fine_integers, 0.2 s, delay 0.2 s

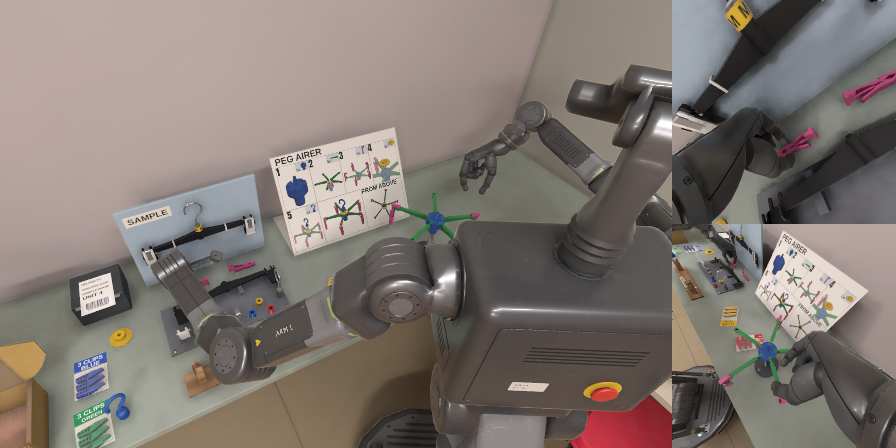R 508 -40 1046, -42 6 -91, 45 88 -16, 15, tips 15 26 125, 15 68 125, 6 43 74, -10 40 66, -21 39 59. L 315 727 815, 0 0 -100, -86 -50 -1, 6, tips 15 -32 124, 15 -63 126, 7 -44 74, -10 -40 66, -21 -39 60. Base. Camera -364 306 1709, 73 2 -68, 4 -100 1
50782,-3988,104575,-6831,-26182,750,1456,1536,2611,12455,1524,6788,12546,613,4347,7408,-981,4015,6574,-2104,3942,5915,31476,72655,81524,-27183,15652,-46,634,1495,-3211,12424,1519,-6298,12587,665,-4393,7424,-989,-4037,6627,-2136,-3939,5992,0,0,0

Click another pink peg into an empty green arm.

50792,-3972,104573,-6829,-26179,743,1485,1521,2599,12455,1476,6702,12550,606,4363,7436,-991,4030,6546,-2076,3941,5925,31359,72607,81341,-27225,15678,9,0,1545,-3606,12301,1592,-5576,12440,661,-4392,7432,-990,-4038,6631,-2110,-3942,6002,-5,-13,0
